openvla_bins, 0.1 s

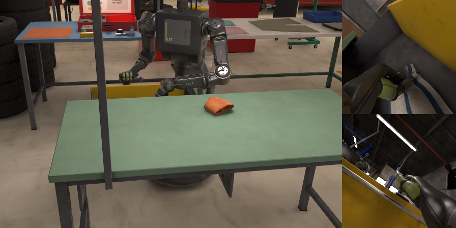R -243 -168 2158, 15 68 -72, 7 -73 -68, 0, tips 65 95 80, 23 80 105, 5 84 111, -13 78 106, -36 112 97. L -119 19 2065, -1 90 43, 99 -6 15, 11, tips 16 -36 124, 22 -61 128, 4 -63 126, -15 -67 125, -33 -68 113. Base. Camera 1529, 1 -90 -43

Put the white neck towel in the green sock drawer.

128 128 128 128 128 128 0 128 128 128 128 128 128 128 128 128 128 128 128 128 128 128 124 128 128 128 128 128 227 128 131 127 127 124 127 128 128 128 129 126 128 128 127 127 128 128 128
